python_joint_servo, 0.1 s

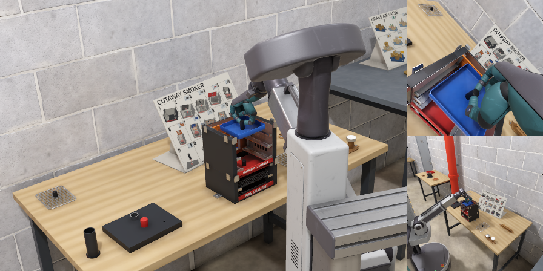R joints -2 119 143 17 -89 -28, 671 84 242, -4 -3 -100, 83 55 -5, 0, tips 18 34 104, 19 60 105, 7 33 70, -7 29 64, -17 31 57. Torso joints 448. Base. Camera -898 577 959, 89 -20 -41, -24 -97 -6
arm.servo_j([-0.030, 2.074, 0.143, 0.297, -1.551, -0.482])
arm.gripper.move(0.000)
arm.move_thumb(0.018, 0.034, 0.104)
arm.move_index(0.019, 0.060, 0.105)
arm.move_middle(0.007, 0.033, 0.070)
arm.move_ring(-0.007, 0.029, 0.064)
arm.move_little(-0.017, 0.031, 0.057)
torso.move(0.448)
base.move(0.000, 0.000, 0.000)

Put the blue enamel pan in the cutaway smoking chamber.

arm.servo_j([-0.032, 2.016, 0.125, 0.292, -1.494, -0.499])
arm.move_thumb(0.018, 0.039, 0.100)
arm.move_index(0.020, 0.051, 0.100)
arm.move_ring(-0.008, 0.029, 0.063)
